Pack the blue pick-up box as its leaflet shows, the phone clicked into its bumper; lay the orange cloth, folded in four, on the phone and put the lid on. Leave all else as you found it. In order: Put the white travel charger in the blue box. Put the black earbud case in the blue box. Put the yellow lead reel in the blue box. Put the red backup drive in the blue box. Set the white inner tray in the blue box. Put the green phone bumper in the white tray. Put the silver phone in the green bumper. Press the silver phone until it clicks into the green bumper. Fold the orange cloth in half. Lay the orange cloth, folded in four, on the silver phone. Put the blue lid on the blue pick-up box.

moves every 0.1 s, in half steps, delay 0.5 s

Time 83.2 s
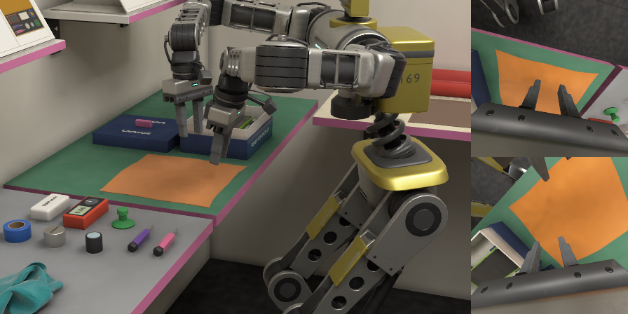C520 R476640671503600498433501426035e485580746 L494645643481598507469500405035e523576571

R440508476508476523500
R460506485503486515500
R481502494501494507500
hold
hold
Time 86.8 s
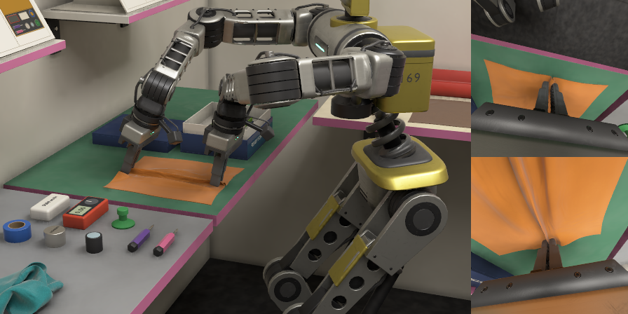C520 R442658661463592513467500406003e484588720 L493659644480598507467500405006e520583573

hold
R498474495 L499472493
R497442485e505464487 L498440483
R494420465 L494422465
R492420448500498500500 L492422448
R490424435 L491424438e563466459
R489426432 L491426433500498500500
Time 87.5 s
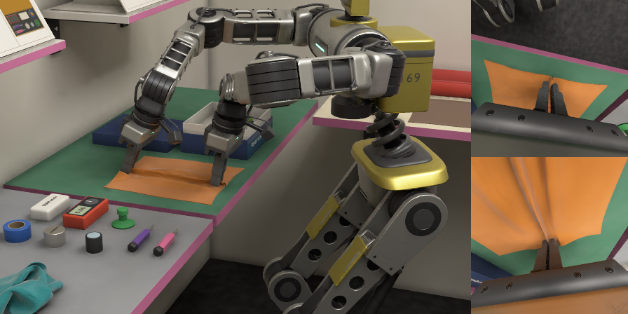C520 R442658661463592513467500406002e484588720 L493658644480598507467500405006e520583573

R488428434 L490430435
R488432439 L490436440
R498454474498500504500 L500456475496500500500
R509480516494500503500 L512480516493500501500
R514504553489500503500e456472597 L518502551489500503500
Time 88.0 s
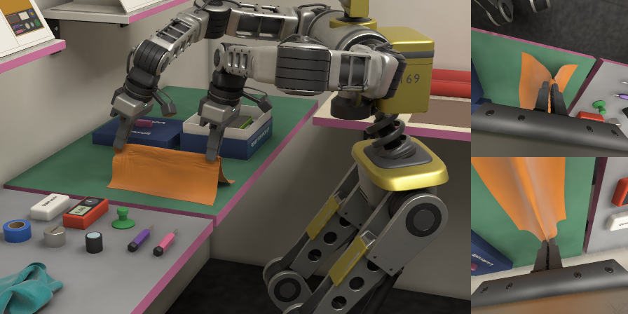C520 R440638649463592512468500405002e488580710 L491638632480598507467500405006e532575564

R520520568487500502500e458478614 L521520566489500503500
R524536572489500503500 L524536570489500503500
R523550574487500502500 L524548570487500502500
R523560571487502502500 L523558567486500504500
R521566566487502502500 L522564564488500505500
